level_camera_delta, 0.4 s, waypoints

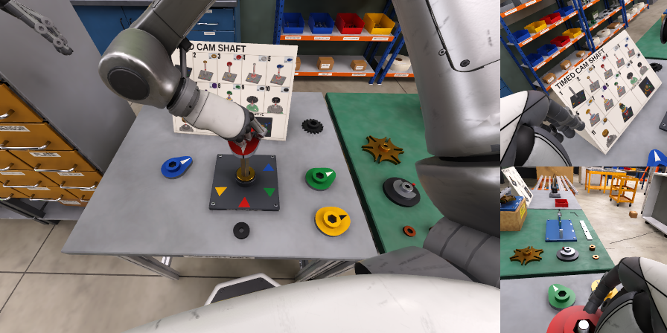R -14 312 332, 23 87 44, 88 0 -47, 22, tips 15 25 122, 18 78 123, 7 48 67, -11 47 60. L -416 176 384, 21 97 -13, -53 0 -85, 104, tips 9 10 133, 25 -112 135, 6 -113 135, -11 -113 131. Base. Head -13 53. Camera 522, 0 80 60, 100 0 0

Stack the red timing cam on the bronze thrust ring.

R499586500500499500485t502521494i502479492m500500500r500500500 L499500500 B500500500 E501500
